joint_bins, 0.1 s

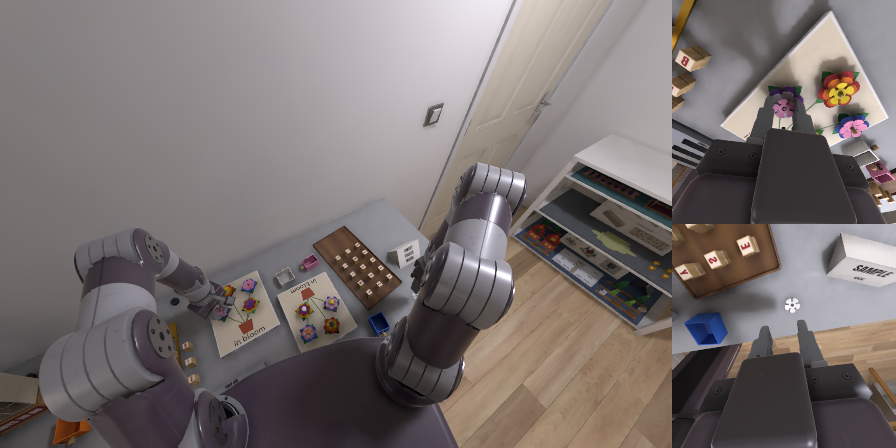R joints 44 24 42 103 0 11 -58, 280 -404 111, -1 1 -100, 23 -97 -1, 38. L joints 12 36 46 83 0 15 38, 416 263 59, 0 0 -100, 76 -65 0, 29. Torso joints 814. Base. Head -17 50. Camera 16 -24 866, 62 -19 -76, -30 -96 0

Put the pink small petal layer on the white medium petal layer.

128 128 128 128 128 128 128 103 128 128 128 128 128 128 128 74 128 128 128 128 128 128
